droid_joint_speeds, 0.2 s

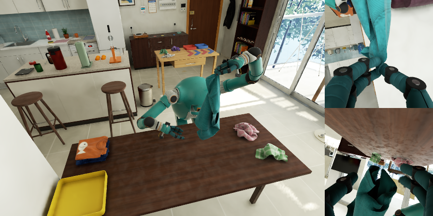R joints 44 64 26 107 116 -84 -149, 494 -276 165, 29 86 -43, -94 16 -30, 69, tips 0 -44 146, 12 43 147, -12 43 146. L joints 156 46 -58 54 -50 63 58, 531 -99 599, 20 -94 -26, 96 13 25, 0, tips 0 7 146, 12 -5 146, -12 -3 148. Torso joints 312. Base. Camera 1263 -533 959, -80 15 -58, 21 98 -5

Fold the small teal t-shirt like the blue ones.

[0.70, -0.10, -0.76, -0.52, 0.20, -0.06, 0.09, 0.52, 0.000, 0.026, 0.000, 0.000, -0.024, 0.000, 0.000, -0.027, 0.000, 0.00, 0.00, 0.00, -0.01, 0.00, 0.00, -0.01, 1.00, 0.000, 0.000, 0.000, 0.000, 0.000, 0.000, 0.000, 0.000, 0.000, 0.000, 0.000, 0.000, 0.00]
